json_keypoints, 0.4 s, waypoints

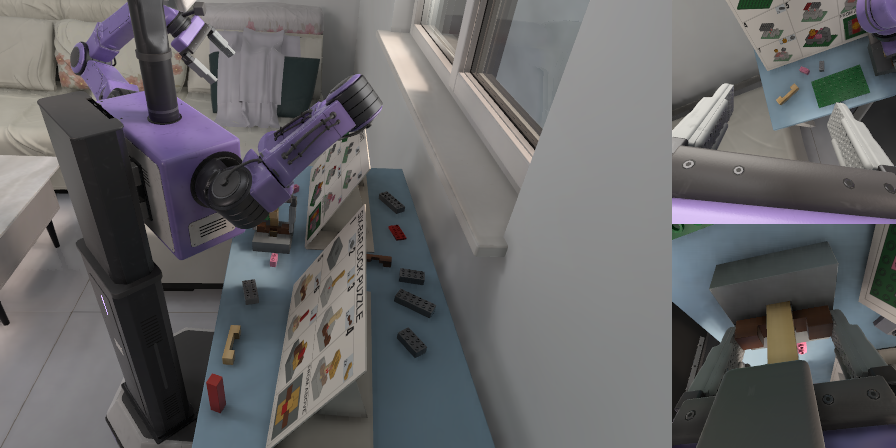R 265 -82 55, -24 -25 -94, 70 -71 0, 87. L 310 206 400, 57 -38 -73, -81 -40 -43, 94. Base. Camera -323 -891 822, 57 56 -60, 73 -68 7
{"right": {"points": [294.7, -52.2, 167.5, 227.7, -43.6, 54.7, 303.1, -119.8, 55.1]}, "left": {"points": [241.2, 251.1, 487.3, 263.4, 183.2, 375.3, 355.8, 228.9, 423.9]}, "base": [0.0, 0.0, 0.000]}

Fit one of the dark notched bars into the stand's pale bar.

{"right": {"points": [294.6, -53.1, 167.2, 225.0, -41.7, 54.6, 305.9, -122.0, 54.2]}, "left": {"points": [240.7, 251.9, 487.3, 262.8, 184.1, 375.2, 355.2, 229.8, 423.8]}}
